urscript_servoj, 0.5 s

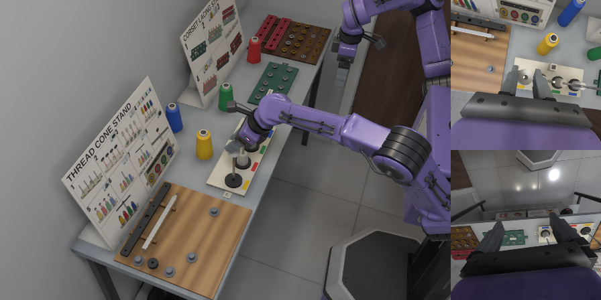R joints 152 50 63 112 -4 -122 98, 379 -191 259, 0 0 -100, 0 100 0, 94. L joints 149 12 29 89 122 48 25, 636 126 187, 54 -5 -84, -10 -100 0, 32. Torso joints 584. Base. Camera 405 960 1131, 19 -64 -75, -96 -29 0
servoj([2.6593, 0.8699, 1.1029, 1.9531, -0.0766, -2.1370, 1.7140]) # right
rq_move(0) # right
servoj([2.6071, 0.2020, 0.5122, 1.5558, 2.1230, 0.8333, 0.4316]) # left
rq_move(168) # left
set_torso([0.584])
set_base([0.000, 0.000, 0.0000])

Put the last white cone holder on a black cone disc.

servoj([2.5444, 0.1768, 0.4665, 1.6248, 2.0750, 0.6764, 0.5803]) # left
rq_move(181) # left
set_base([0.000, 0.000, -0.0002])
